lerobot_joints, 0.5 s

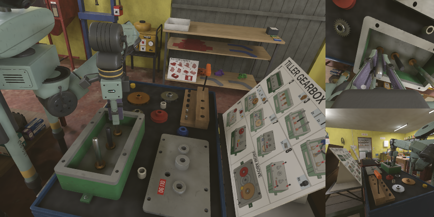R joints -41 116 52 124 46 103 78, 466 -159 93, 0 0 -100, 10 -100 0, 13. Torso joints 600. Base. Camera 558 -651 480, 9 81 -58, 100 -7 6
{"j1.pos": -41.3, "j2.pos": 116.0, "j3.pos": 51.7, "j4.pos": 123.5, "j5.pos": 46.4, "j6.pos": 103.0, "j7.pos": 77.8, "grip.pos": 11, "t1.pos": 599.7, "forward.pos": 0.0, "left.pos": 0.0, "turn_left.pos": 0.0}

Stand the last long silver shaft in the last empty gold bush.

{"j1.pos": -41.4, "j2.pos": 115.0, "j3.pos": 52.9, "j4.pos": 125.3, "j5.pos": 47.7, "j6.pos": 101.7, "j7.pos": 77.3, "grip.pos": 0, "t1.pos": 599.7, "forward.pos": 0.0, "left.pos": 0.1, "turn_left.pos": 0.0}
